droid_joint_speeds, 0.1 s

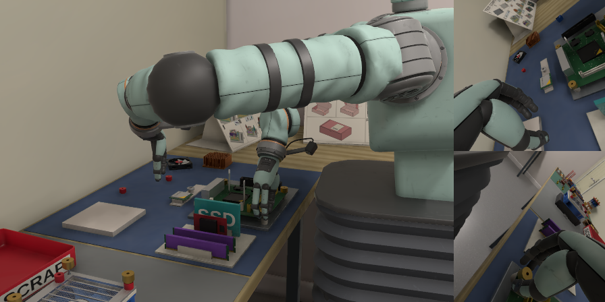R joints 77 39 -98 126 49 -50 58, 288 21 36, 0 0 -100, 20 98 0, 21, tips 13 23 105, 20 56 105, 6 57 105. L joints 76 58 -74 101 107 -52 -2, 497 99 130, 0 0 -100, -35 94 0, 28, tips 13 -19 105, 20 -60 106, 6 -59 105. Torso joints 256. Base. Camera 82 979 449, 28 -92 -27, -96 -29 0

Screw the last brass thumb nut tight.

[1.03, -0.28, -0.94, -0.40, 0.84, 1.62, -1.86, 0.72, 0.000, 0.000, 0.000, 0.000, 0.000, 0.000, 0.000, 0.000, 0.000, 0.00, -0.01, 0.00, 0.00, -0.01, 0.00, 0.01, 0.65, 0.000, 0.000, 0.000, 0.000, 0.000, 0.000, 0.000, 0.000, 0.000, 0.002, 0.000, 0.000, 0.00]
